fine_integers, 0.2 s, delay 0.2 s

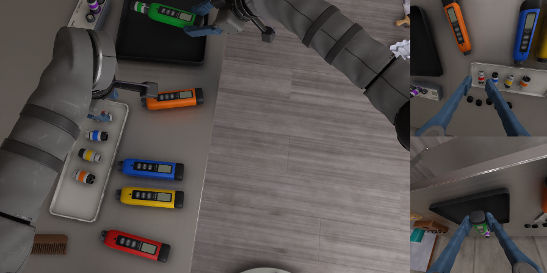R 835 -42 70, 50 43 -75, -76 64 -14, 34. L 699 208 91, 21 6 -98, -77 63 -13, 34. Camera 326 143 798, 31 -13 -94, -37 -93 1
83536,-4170,7050,-10854,21748,2260,3368,69919,20760,9143,-12715,26369,-569,3418

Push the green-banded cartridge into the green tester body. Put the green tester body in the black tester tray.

84710,-4474,7043,-10839,21662,1782,34,71385,22704,7136,-13247,23575,2887,3418
